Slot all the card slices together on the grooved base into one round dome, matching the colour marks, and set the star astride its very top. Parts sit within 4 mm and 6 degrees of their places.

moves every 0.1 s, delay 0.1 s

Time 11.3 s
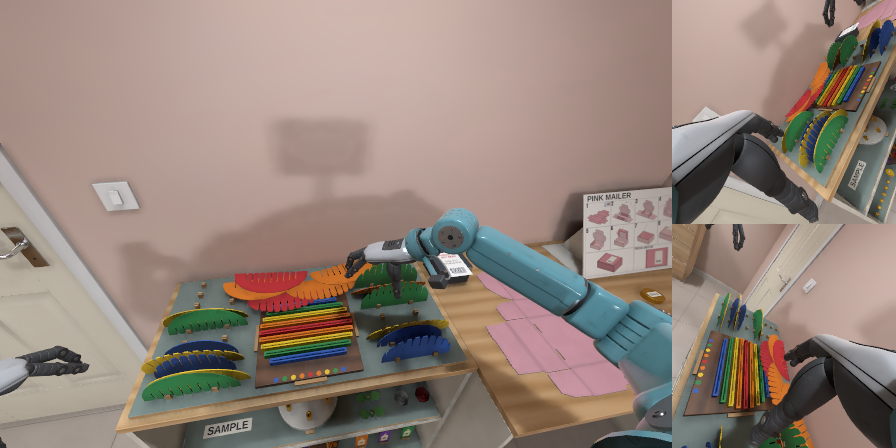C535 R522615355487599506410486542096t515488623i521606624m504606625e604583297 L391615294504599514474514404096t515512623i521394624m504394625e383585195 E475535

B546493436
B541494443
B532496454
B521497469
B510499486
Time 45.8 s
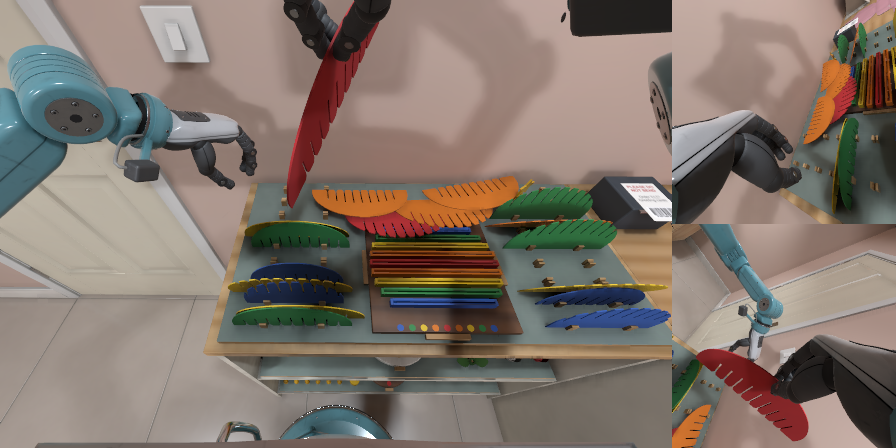C552 R500521311499586552409478535000t516541625i521554625m505554625e580524301 L460578336509599510435513425023t516472624i522434625m505434625e385561275 E500552

R487521499494518505500e488492501
R487526501493517505500e488492500
R486532504493517506500e489497501
R486535506493517506500e487498501
R486539506493517505500e488494500
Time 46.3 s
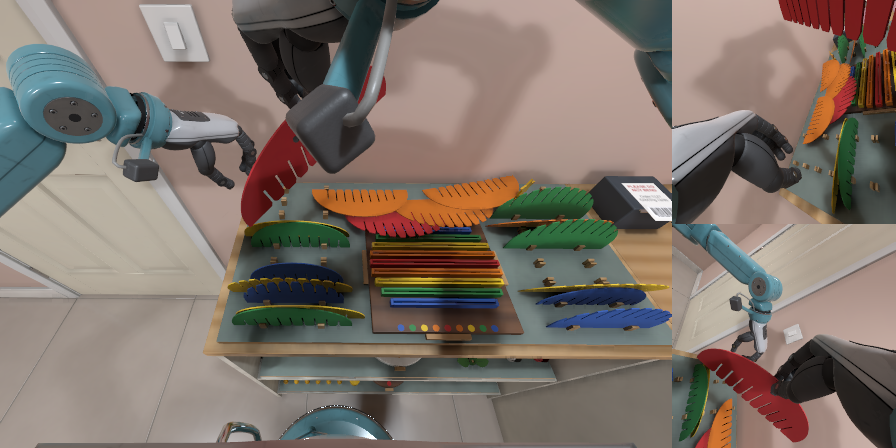C552 R493535311506591540427476564000t516541625i521554625m505554625e574520301 L460578336509599510435513425023t516472624i522434625m505434625e385561275 E500552

R487544508494517505500e489489498
R487546510494518505500e485494500
R488546510493518505500e479510504
R487546510493517505500e478524507
R487546509493517506500e478528506
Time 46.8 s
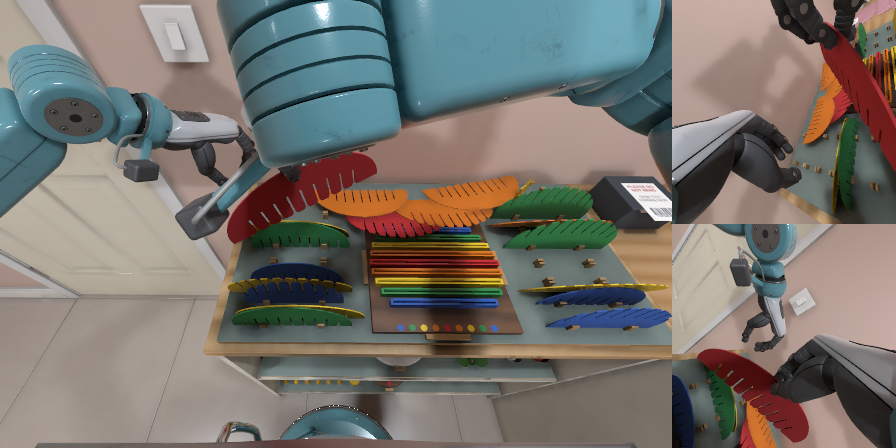C552 R487559315509596526454481587000t516541625i521554625m505554625e565519302 L460578336509599510435513425023t516472624i522434625m505434625e385561275 E500552

R487546509494517506500e478528504
R487546509494517505500
R487546510494517505500
R487546510494517505500
R489541508494515504500
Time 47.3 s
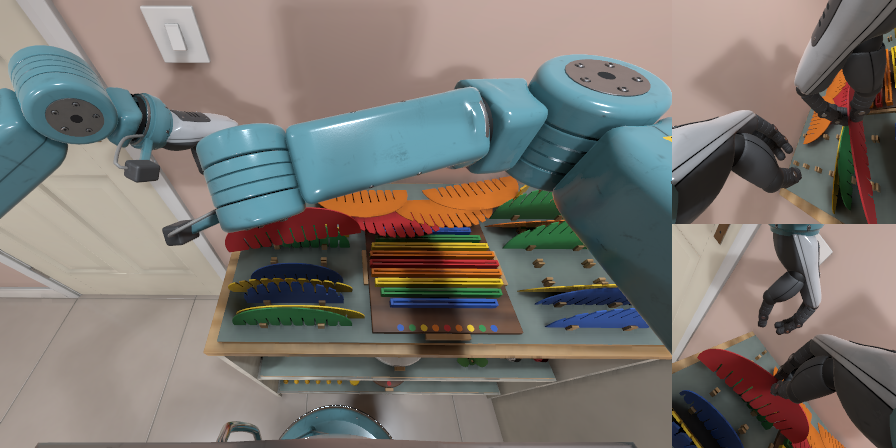C552 R479584320506599512486489598000t516541625i521554625m505554625e554535304 L460578337509599510435513425023t516472624i522434625m505434625e385561275 E500552

R492533506495512504500
R495521504497508503500
R498509502
hold
hold
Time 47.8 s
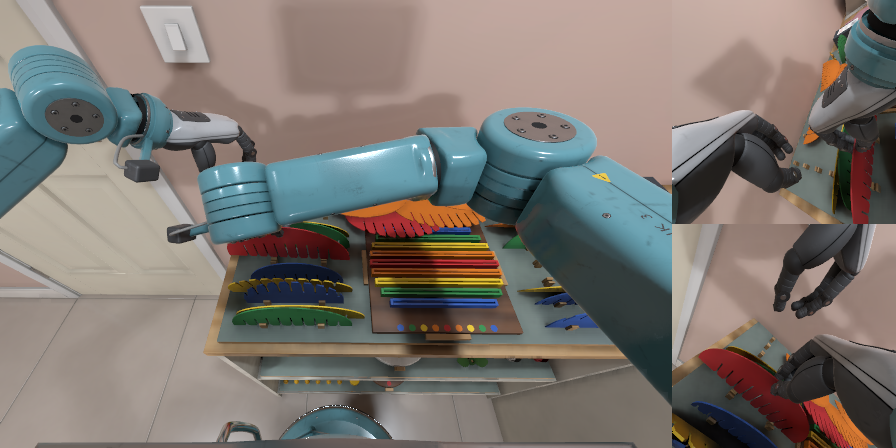C552 R476596322502600505502495600000t516541625i521554625m505554625e548546303 L460578337509599510435514425023t516472624i522434625m505434625e385561275 E500552

R500499500500498500500
R500499500499497501500
R501500500499497502500
R501500500499497502500
hold
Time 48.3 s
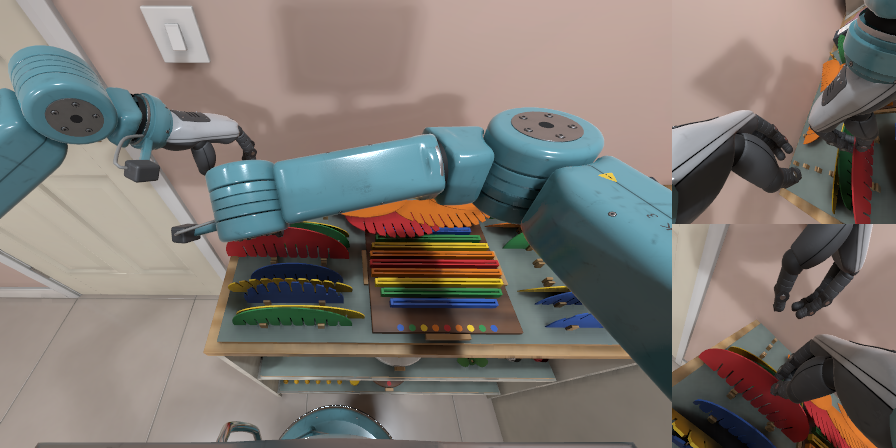C552 R476596322500600504498496600000t516541625i521554625m505554625e550546303 L460578337509599510435514425023t516472624i522434625m505434625e385561275 E500552

hold
hold
R501502499499499500500
R501504499
R501504500
R500504500
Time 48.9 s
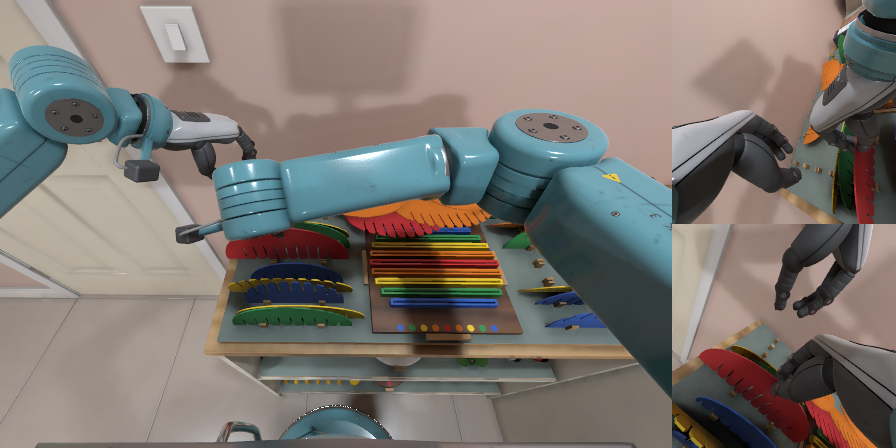C552 R477597321500600503496497600000t516541625i521554625m505554625e551546304 L460578337509599510435514425023t516472624i522434625m505434625e385561275 E500552

R500504500
R500505500
R500506500
R500507500
R500508500
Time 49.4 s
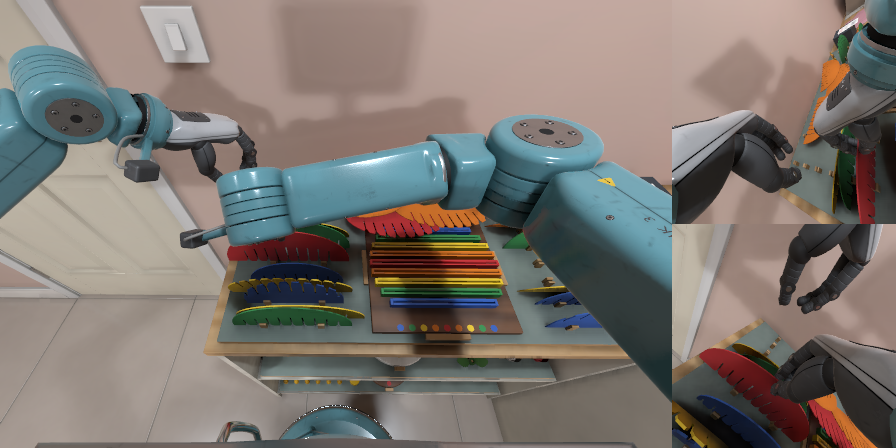C552 R477599322500600503496497600000t516541625i521554625m505554625e551548303 L460578337509599510435514425023t516472624i522434625m505434625e385561275 E500552

R500507500
R500504500
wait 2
Rt501508497i500496498m500497498
Rt500503499i500499499m500499499
Rt500499500i500501500m500501500
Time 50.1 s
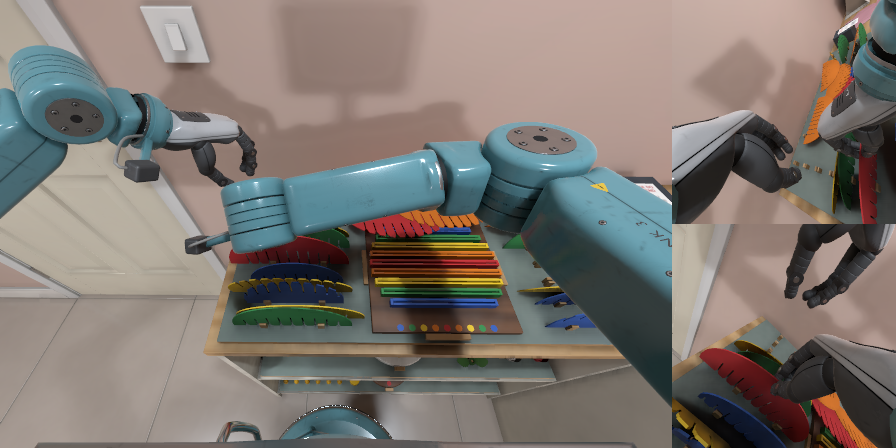C552 R477602322500600503496497600000t516541625i521554625m504554625e551549303 L460578337509599510435514425023t516472624i522434625m505434625e385561275 E500552

Rt500498500i500501500m500501500
Rt500498500i500501500m500502500
Rt500498500i500502500m500503500
Rt500494500i500505500m500506500
Rt500490500i500509500m500509500
Ri500507500m500507500
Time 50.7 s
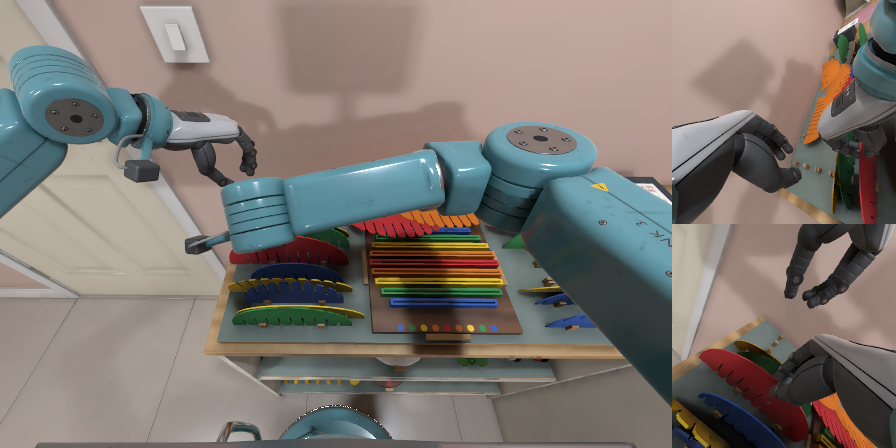C552 R477602322500600503496497600005t516538625i521557625m504558625e551549303 L460578337509599510435514425023t516472624i522434625m505434625e385561275 E500552

hold
hold
hold
hold
hold
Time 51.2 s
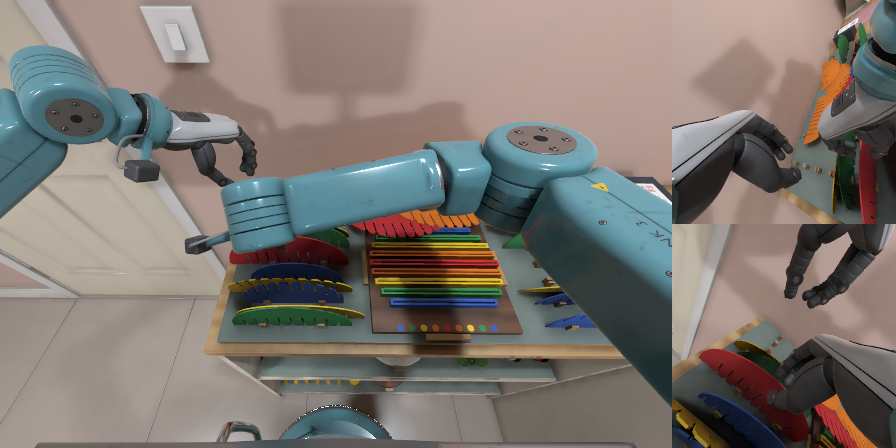C552 R477602322500600503496497600020t516529625i521564625m504565625e551549303 L460578337509599510435514425023t516472624i522434625m505434625e385561275 E500552

R500498500
R503487500
R508475500500499500500
R522472501500497500500
R537477503501494500500
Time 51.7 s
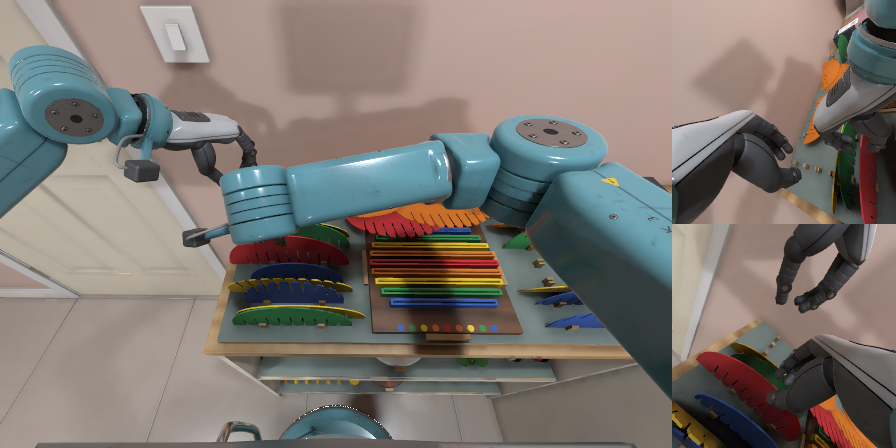C552 R478597322500600503495497600020t516529625i521564625m504565625e553547304 L460578337509599510435514425023t516472624i522434625m505434625e385561275 E500552

R547485505501493500500e554489500
R551491506501493500500e559491495
R552494506501493500500e561494490
R553495506501492500500e562496483
R553495506501492500500e561496477
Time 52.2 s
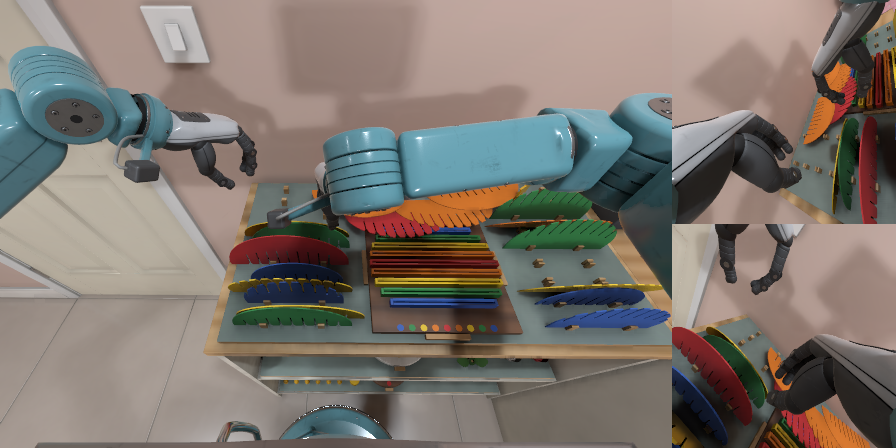C552 R502589324498600505483494598020t516529625i521564625m504565625e581542302 L460578337509599510435514425023t516472624i522434625m505434625e385561275 E500552

R553494505501493500500e559496471
R552494505501493500500e556496466
R552494506501492500500e553496461
R553495506501492500500e549496456
R553494506501493501500
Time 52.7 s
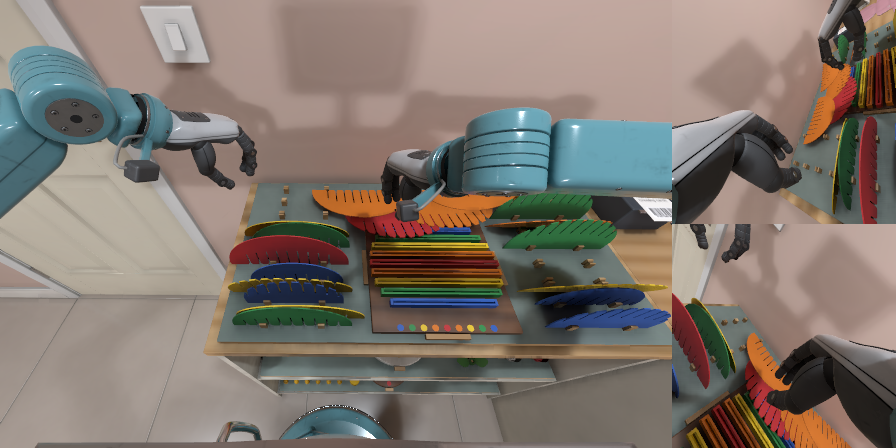C552 R530586327497600507469492595020t516529625i521564625m504565625e611540286 L460578336509599510435514425023t516472624i522434625m505434625e385561275 E500552

R552494506501493501500
R553495506501493500500
R553495506501493500500
R553494506501492500500
R553494506501492500500
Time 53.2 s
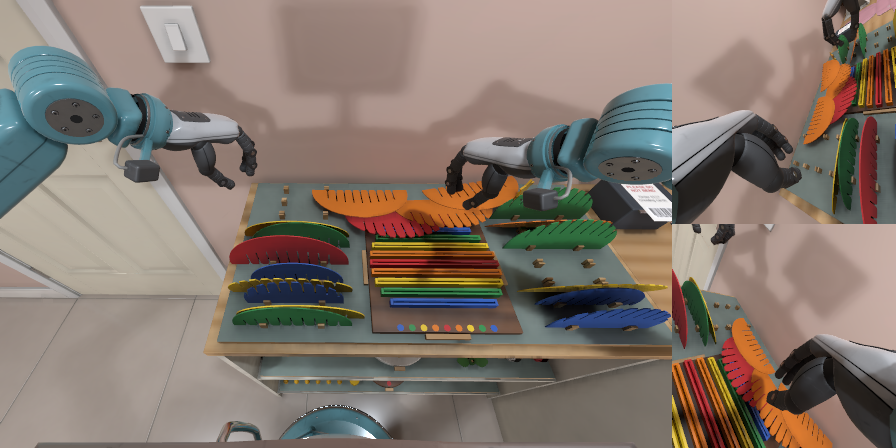C552 R558583330495599509457490590020t516529625i521564625m504565625e630539261 L460578337509599510435514425023t516472624i522434625m505434625e385561275 E500552

R553495506501492500500
R552495506501492500500
R552495506501492500500
R552495506501492500500
R550495505502493500500
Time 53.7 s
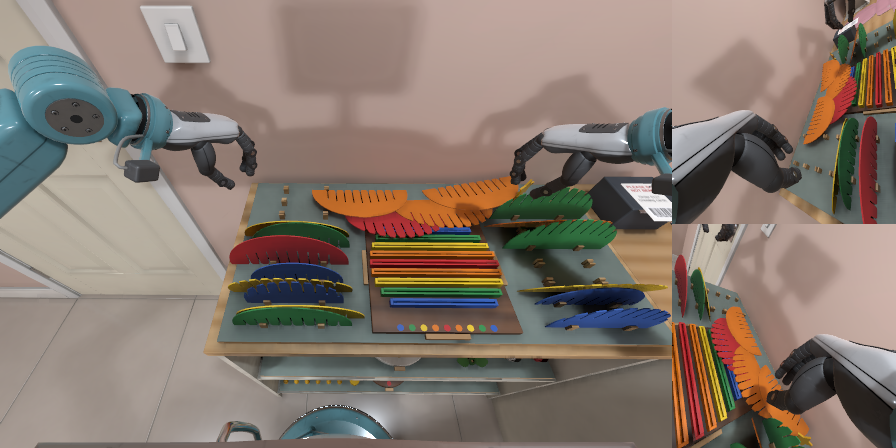C552 R586580333492599510445488582020t516529625i521564625m504565625e635538245 L460578337509599510435514425023t516472624i522434625m505434625e385561275 E500552

R541495504501494500500
R530496503501495500500
R516499502
hold
R500500500
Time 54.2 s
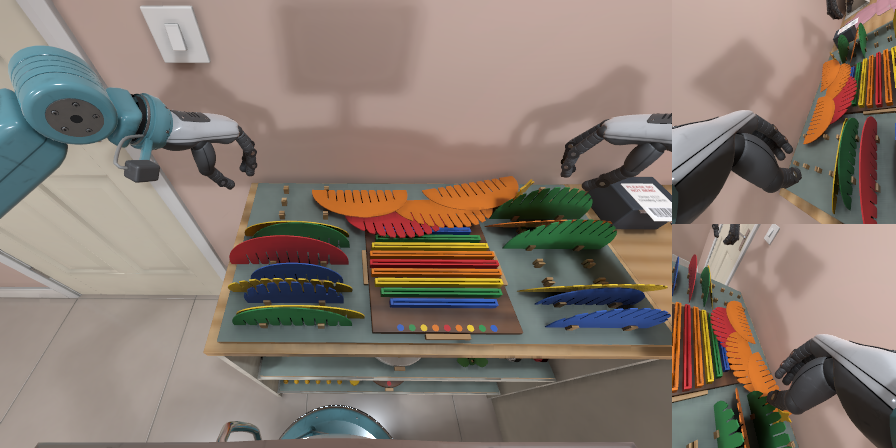C552 R605578335490599511437485576020t516529625i521564625m504565625e636538243 L460578337509599510435514425023t516472624i522434625m505434625e385561275 E500552

hold
B500499500
B500493500
B500483500
B500471500
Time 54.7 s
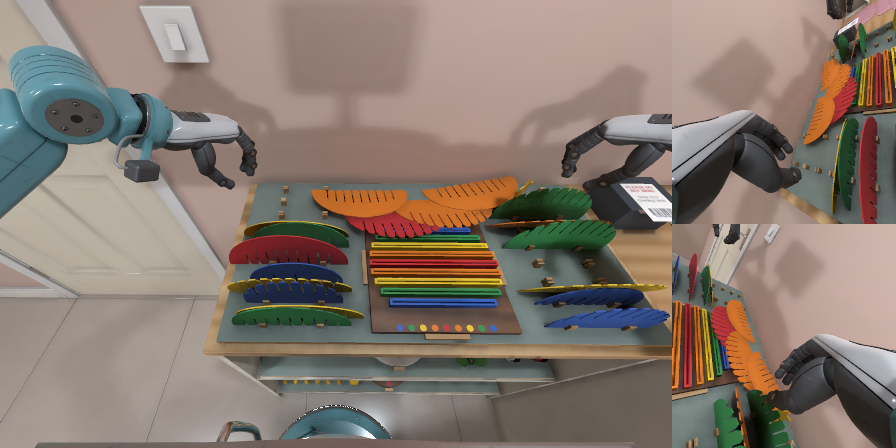C552 R605578335491599511437486577020t516529625i521564625m504565625e636538243 L460578337509599510435514425023t516472624i522434625m505434625e386561275 E500552

B499460500
B499451500
B499445501
B500440501
B500437500
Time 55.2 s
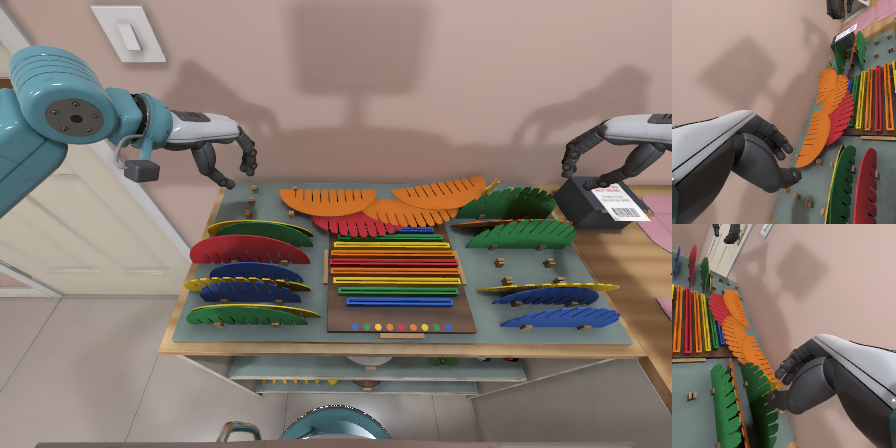C552 R605578335491599511437486577020t516529625i521564625m504565625e636538243 L460578337509599510435514425023t516472624i522434625m505434625e386561275 E500552

B499437500
B499439501
B499444501
B499450500
B500459500
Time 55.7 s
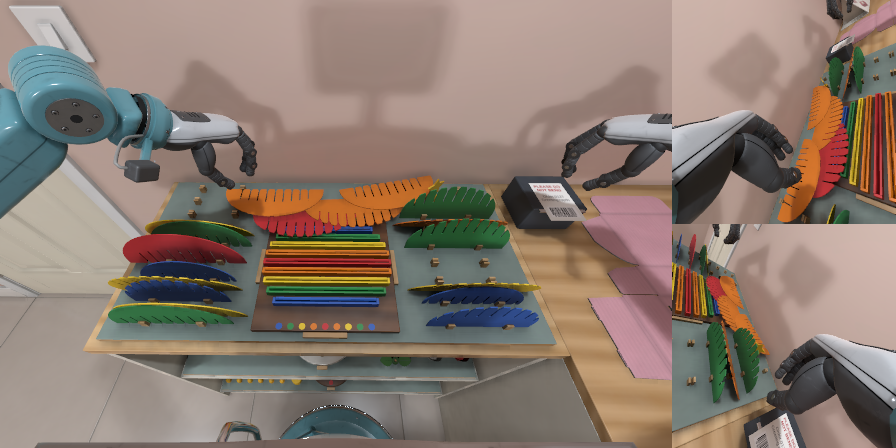C552 R605578335491599511437486577020t516529625i521564625m504565625e636538243 L460578337509599510435513425023t516472624i522434625m505434625e385561275 E500552

B500469500
B500480500
hold
hold
hold
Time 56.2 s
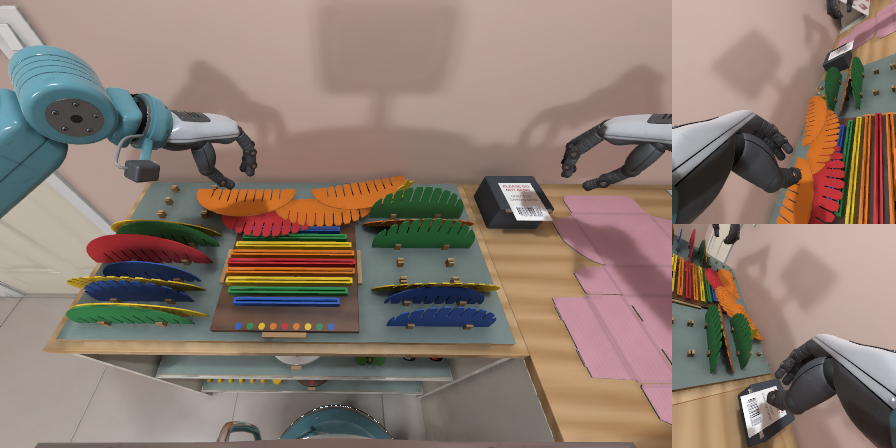C552 R605578335491599511437486577020t516529625i521564625m504565625e635538243 L460578337508599510435513425023t516472624i522434625m505434625e385561275 E500552

hold
hold
hold
hold
R487500500 L497508507501504502500t500503500i499498500m500497500
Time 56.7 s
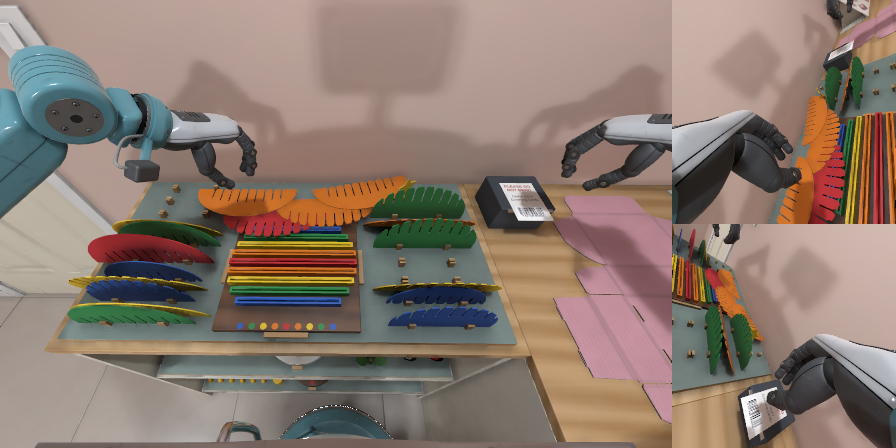C552 R605578335491599511437486577020t516529625i521564625m504565625e636538243 L460578337509599510435514425023t516472624i522434625m505434625e385561275 E500552

R473500499 L494516516503508504500t500508500i499492500m500492500
R461500499 L491523523504512505500t500511500i500489500m500489500
R454500499 L490526527505514506500i500491500
R450500499 L490528528505515507500
R450500499 L489529528506515507500
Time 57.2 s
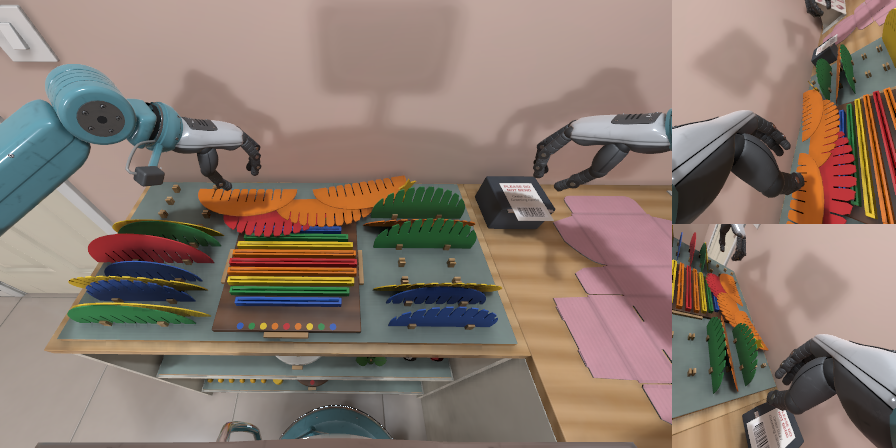C552 R590578335491599511437486577020t516529625i521564625m504565625e635538245 L456587346504599514423512437042t515482624i521424625m505424625e387564276 E500552

R451501499 L489529529506515507500
R453501498 L489529529506515508500
R461500499e493498520 L489528529506515508500
R472500499 L489528528506515507500
R485499499 L489528527506515507500
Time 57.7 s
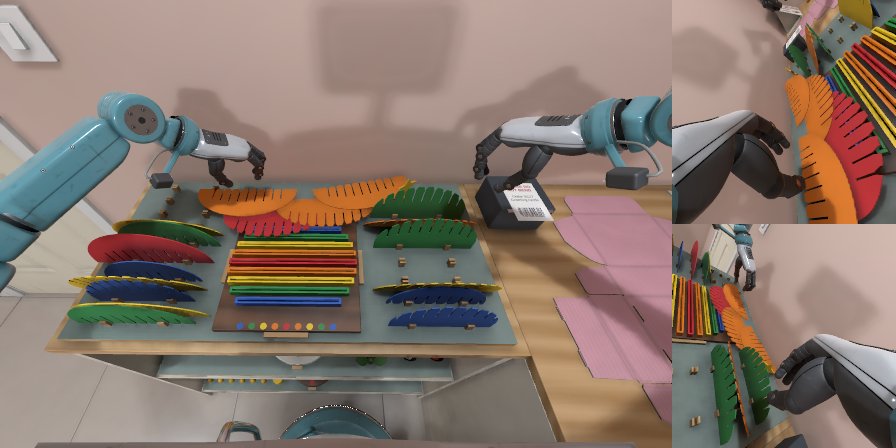C552 R565578334491599511437486577020t516529625i521564625m504565625e632539256 L450602361496597524408506461046t515484624i521423625m505423625e395567281 E500552

L489528527505514507500
L491522522504512506500
L494516516504509505500
L496509508
L498503503501501501500
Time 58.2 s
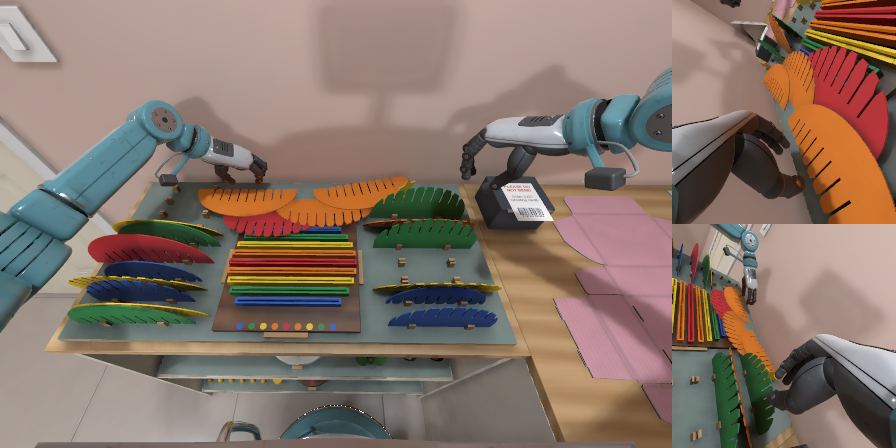C552 R561578334491599511437486577020t516529625i521564625m504565625e631539259 L445615374493594533401498484046t515484624i521423625m505423625e406568289 E500552

hold
hold
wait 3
R499501500 L499500501
hold
hold
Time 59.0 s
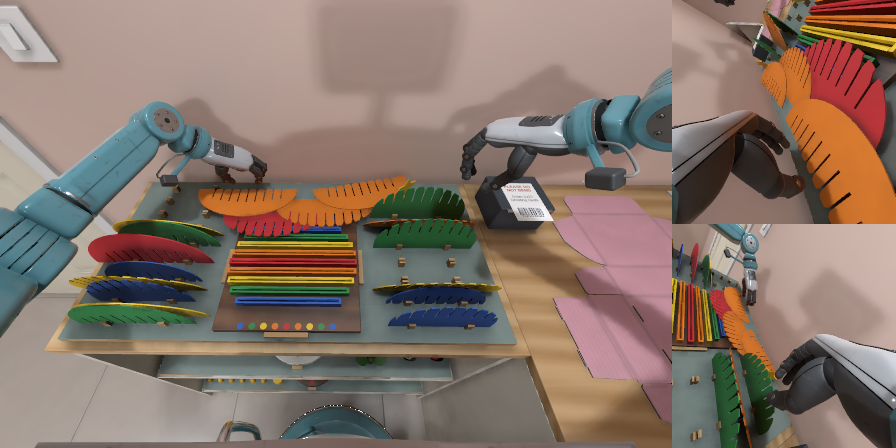C552 R561578334491599511437486577020t516529625i521564625m504565625e631539259 L445616375492594534401497485046t515484624i521423625m505423625e407568290 E500552

hold
L501506499
L501511499500501500500
L501513500
L501510500
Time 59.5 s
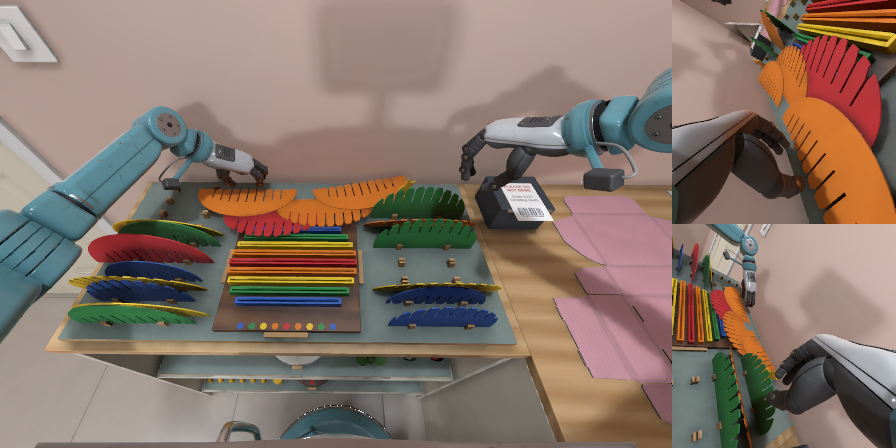C552 R561578334491599511437486577020t516529625i521564625m504565625e631539259 L445618375492594534401497486046t515484624i521423625m505423625e407569290 E500552

L501508500
L500506500
L499505500500501498500
L499505501500501496500
L499505501500500496500
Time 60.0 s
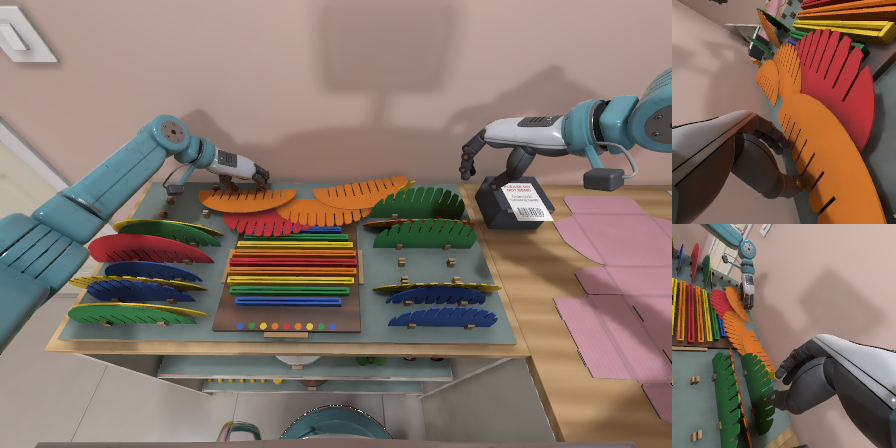C552 R561578334491599511437486577020t516529625i521564625m504565625e631539259 L445622375495594534401499486046t515484624i521423625m505423625e409570290 E500552

L499505501501500497500
L499503500501500498500
L500502500500500499500
Li501500500
hold
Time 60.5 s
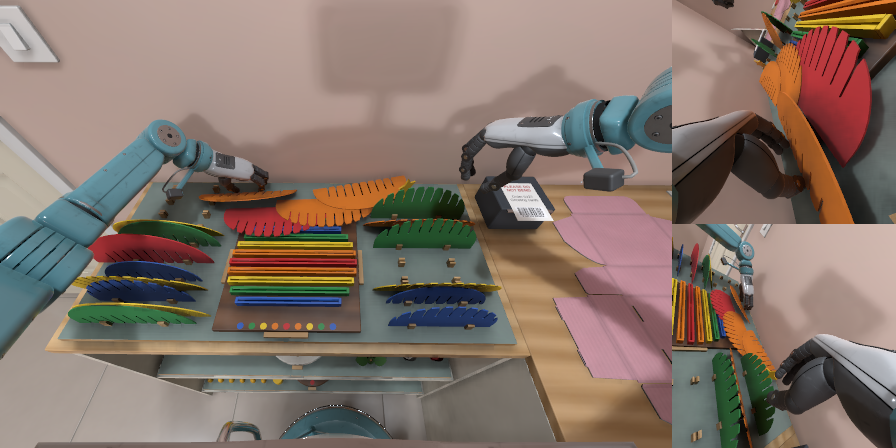C552 R561578334491599511437486577020t516529625i521564625m504565625e631539259 L445623375499594535401504486046t515484624i521423625m505423625e409571289 E500552

R498500501t500502499i500498500m500498500
R487503503501501502500t500505499m500499500
R474508505503503503500t500502500m500499500
R462512507504505505500t500503500
R454514508505506506500t500506499i500497499m500498500
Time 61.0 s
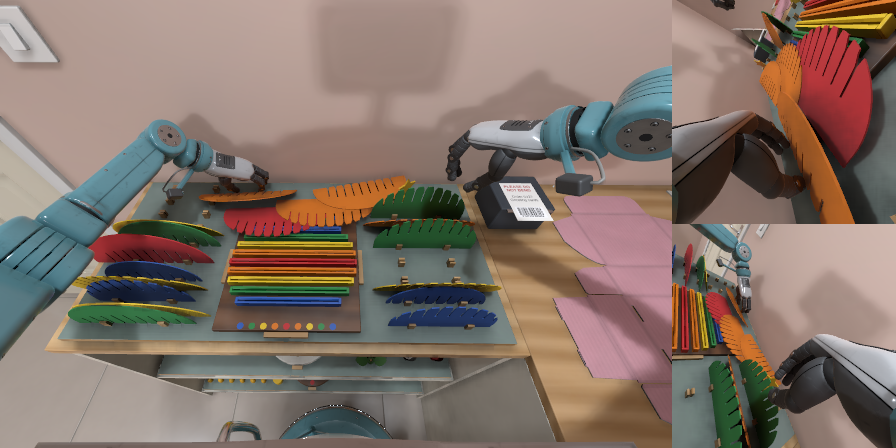C552 R554580336488598514440482578016t516532624i521562625m504563625e630540262 L445623375499594535401504486046t515484624i521423625m505423625e410571289 E500552

R451514509505506506500t499499500i500500501m500499500
R451514509505505507500i500501500
R451514509506506507500i500501500e473522530 Li501499501
R451514509506506507500t500498500
R451514509506506507500
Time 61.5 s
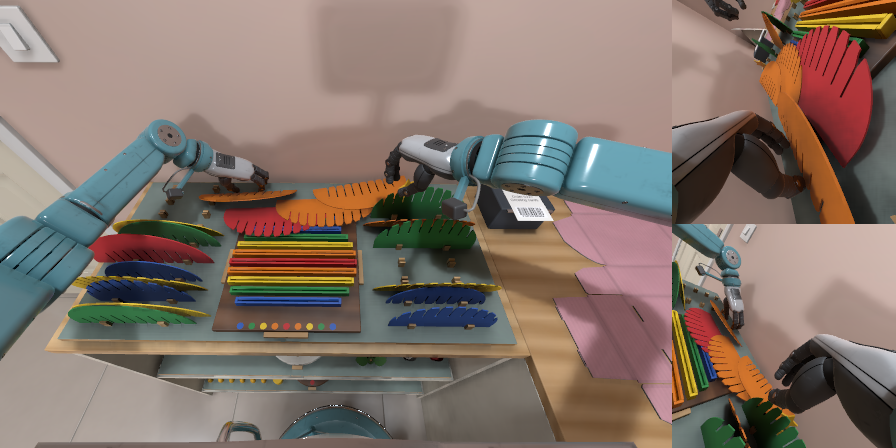C552 R527588341479595525451468581016t515531624i521562625m504562625e618549278 L445623375499594535401504486046t515484624i521423625m505423625e410571289 E500552

R452515510506506506500
R452515510506506506500e459531521
R451514509506506507500e456530517 Li501499500
R451514509506506507500e454530513
R451515509506506506500e452529509
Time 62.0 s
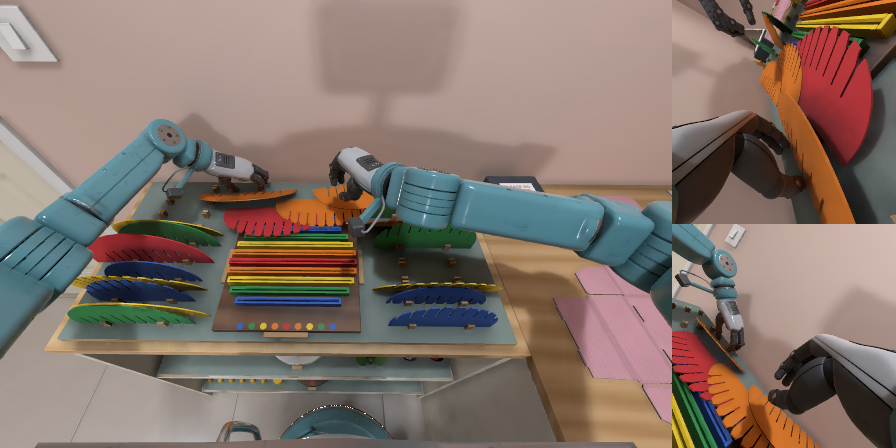C552 R501595346471589536465455582016t515531624i521562625m504562625e597565290 L445623375499594535401504486046t515484624i521423626m505423625e409571289 E500552

R451516509506506506500e450528505
R452515509505506506500e449525501
R454516510505506506500e450522497
R458518511505505505500e453517495 Li500499499
R469520512504503503500 L500502499
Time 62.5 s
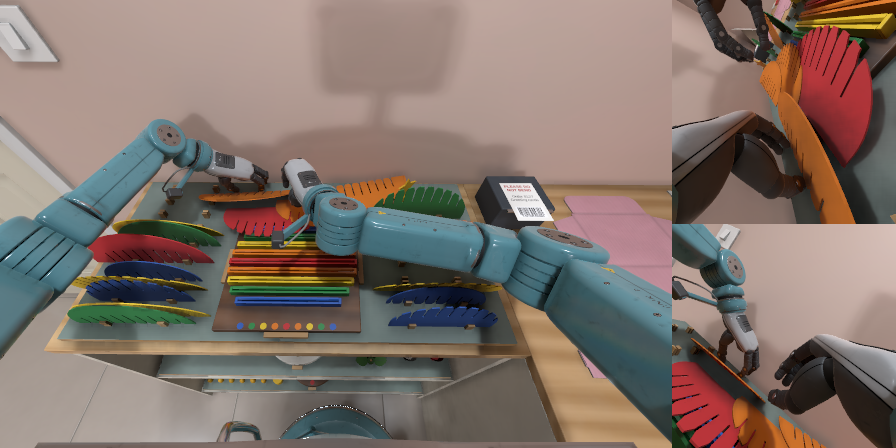C552 R475603352466581548480444581016t515531624i521562625m504562625e571579292 L445623375499594535401504486046t515484624i521423626m505423625e409571289 E500552

R482518512
R493512508
hold
hold
Li501500500
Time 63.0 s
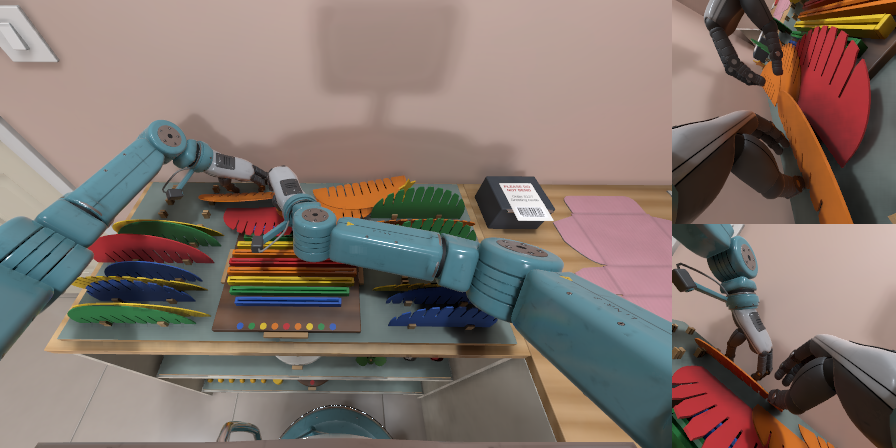C552 R468609356466579550482442579016t515531624i521562625m504562625e559582290 L445624375499594535401504486046t515484624i521422625m505423625e409572289 E500552

R500501501 Li501500501
R498504503500501501500 Lt501500501
R496508504500502501500 Li500501501
R495510505
R496509505500501500500
R496507506 Lt500500499
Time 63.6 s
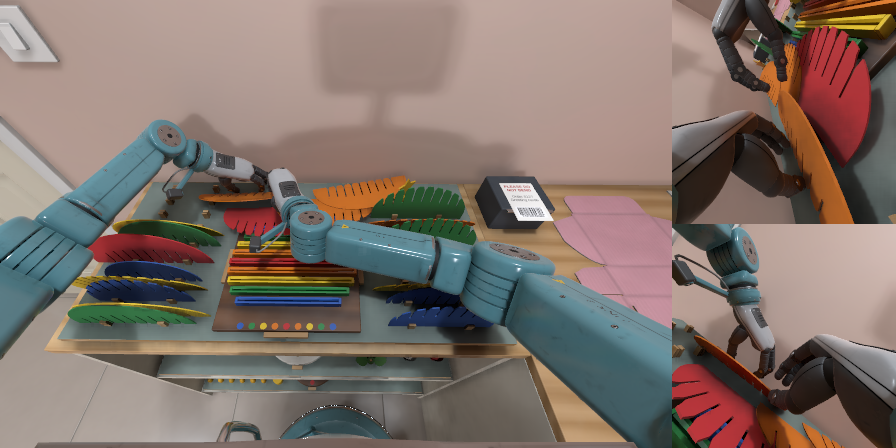C552 R467612357466579551484442580016t515531624i521562625m504562625e557583289 L445623375499594535401504486046t515483625i521422626m505423625e410571289 E500552

R496506507
R496506508e492495503
R496506508e492493505
R496506508e492493504
R497505507e493494503
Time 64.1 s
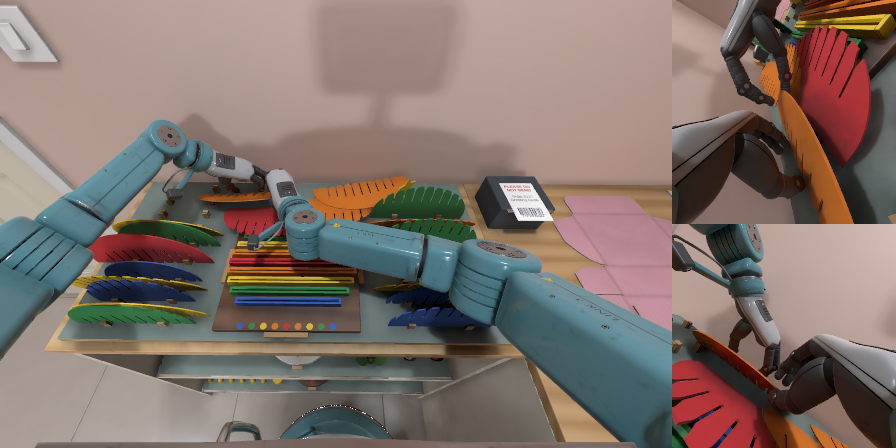C552 R465615361466579551485442580016t515531624i521562625m504562625e553582290 L445623375499594535401504486046t515483624i521423626m505423625e409571289 E500552

R498502505
Li500501499
hold
hold
Rt500502500i500499500m500498500
Rt500504500i500496500m500496500 Lt500500501
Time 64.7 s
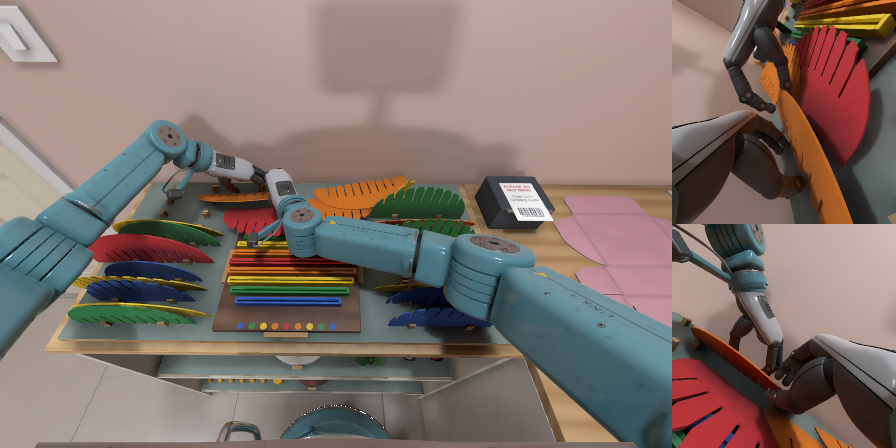C552 R464617363466579551485442580016t515531624i521562625m504562625e551580291 L445624375499594535401504486046t515483624i521423625m505423625e410572289 E500552

Rm500496500
Rt500504500i500496500m500496500
Rt500504500i500496500m500495500 Li500499501
Rt500504500i500496500
Rt500504500i500496500m500495500
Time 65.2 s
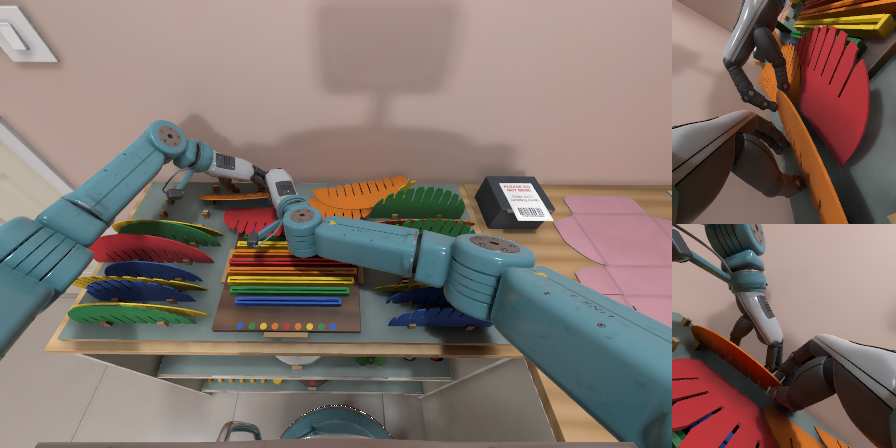C552 R464617363466579551485442580005t515536624i521557625m504556625e551580291 L445624375499594534401504486046t515483625i521423625m505423625e410572289 E500552

Rt500504500i500496500m500495500
Rt500501500i500496500
Rt500503499i500499499m500500499
Rt501508497i500498498m500500498
Rt501512496i499496498m500499498
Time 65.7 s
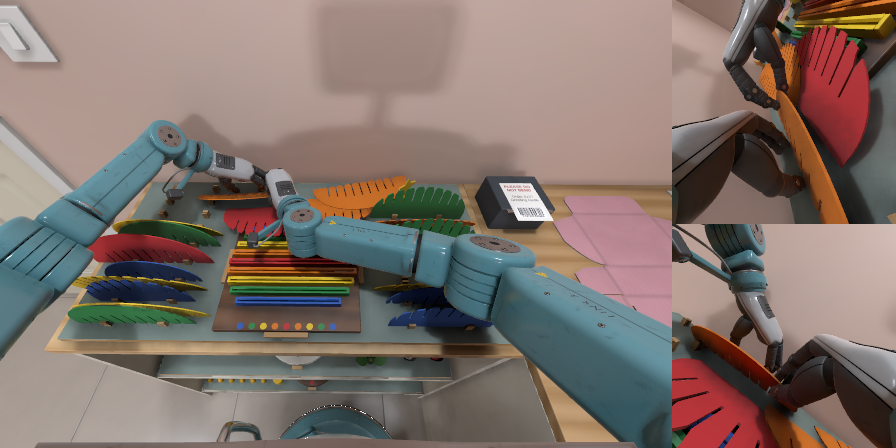C552 R464617363466579551485442580000t515538625i521553625m504553625e551580291 L445624375499594535401504486046t515483625i521423626m505423625e410572289 E500552

Rt501510496
Rt501508497m500496499
Ri500494498
hold
hold
L500489503
